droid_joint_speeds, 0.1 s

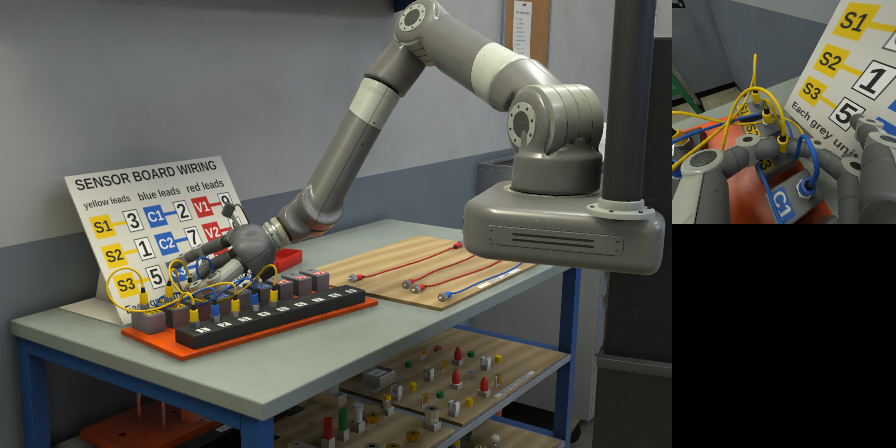R joints 43 64 35 114 117 34 -113, 697 60 67, 69 53 -50, 61 -79 0, 7, tips 0 -17 157, 30 93 177, 0 12 161, -30 94 176. Torso joints 866. Base. Camera -159 1385 506, 38 -90 -20, -92 -39 1

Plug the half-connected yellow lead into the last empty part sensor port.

[0.00, 0.00, 0.00, 0.00, 0.00, 0.00, 0.00, 1.00, 0.000, -0.022, 0.012, 0.000, 0.089, -0.038, 0.000, 0.050, 0.021, 0.000, 0.078, -0.039, 0.000, 0.000, 0.000, 0.00]
